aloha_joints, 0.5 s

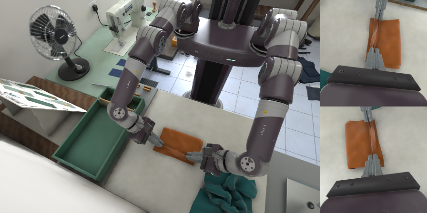R joints 6 72 12 39 -135 -70 -117, 619 -101 33, 0 66 -75, 100 0 0, 2. L joints 1 74 14 34 -130 -69 -115, 622 36 35, -1 -72 -70, -100 2 -1, 2. Torso joints 704. Base. Camera 814 15 657, -49 -25 -84, -39 92 -4
[0.014, 1.286, 0.239, 0.598, -2.267, -1.210, -2.014, 0.03, 0.108, 1.258, 0.207, 0.677, -2.358, -1.215, -2.044, 0.02, 0.704, 0.000, 0.000, 0.000]

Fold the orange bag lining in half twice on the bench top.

[0.016, 0.782, 0.508, 1.000, -2.214, -1.105, -2.156, 0.02, 0.120, 0.794, 0.423, 1.072, -2.319, -1.119, -2.165, 0.00, 0.704, 0.000, 0.000, 0.000]
